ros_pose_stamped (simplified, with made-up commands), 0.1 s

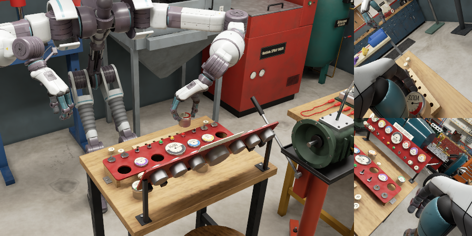R 616 -354 1070, 0 0 -100, 94 34 0, 35, tips 21 30 153, 33 86 155, 9 86 154. L 647 160 945, 0 -3 -100, 10 99 -3, 50, tips 22 -22 153, 33 -92 155, 9 -92 155. Base. Camera 1916 -584 1806, -75 42 -51, 47 88 3
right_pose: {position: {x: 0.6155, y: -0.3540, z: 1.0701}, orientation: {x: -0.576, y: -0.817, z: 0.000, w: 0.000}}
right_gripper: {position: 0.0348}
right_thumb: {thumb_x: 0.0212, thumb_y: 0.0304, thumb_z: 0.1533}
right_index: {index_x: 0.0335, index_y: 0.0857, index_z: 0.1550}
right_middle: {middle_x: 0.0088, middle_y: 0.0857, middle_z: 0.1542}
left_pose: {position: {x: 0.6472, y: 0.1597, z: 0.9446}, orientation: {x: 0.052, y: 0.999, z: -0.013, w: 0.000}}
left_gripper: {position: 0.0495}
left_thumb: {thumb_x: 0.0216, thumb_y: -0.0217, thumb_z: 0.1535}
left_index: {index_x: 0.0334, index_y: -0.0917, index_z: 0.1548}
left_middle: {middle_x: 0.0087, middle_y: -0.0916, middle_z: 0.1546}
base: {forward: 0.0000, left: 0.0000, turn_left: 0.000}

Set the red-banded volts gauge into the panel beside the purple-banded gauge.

right_pose: {position: {x: 0.6152, y: -0.3541, z: 1.0717}, orientation: {x: -0.576, y: -0.817, z: -0.001, w: 0.000}}
right_gripper: {position: 0.0350}
right_thumb: {thumb_x: 0.0212, thumb_y: 0.0306, thumb_z: 0.1537}
right_index: {index_x: 0.0337, index_y: 0.0854, index_z: 0.1552}
right_middle: {middle_x: 0.0088, middle_y: 0.0863, middle_z: 0.1547}
left_pose: {position: {x: 0.6804, y: 0.1104, z: 0.9546}, orientation: {x: 0.152, y: 0.988, z: -0.010, w: 0.002}}
left_gripper: {position: 0.0350}
left_thumb: {thumb_x: 0.0226, thumb_y: -0.0391, thumb_z: 0.1510}
left_index: {index_x: 0.0325, index_y: -0.0835, index_z: 0.1535}
left_middle: {middle_x: 0.0086, middle_y: -0.0825, middle_z: 0.1524}
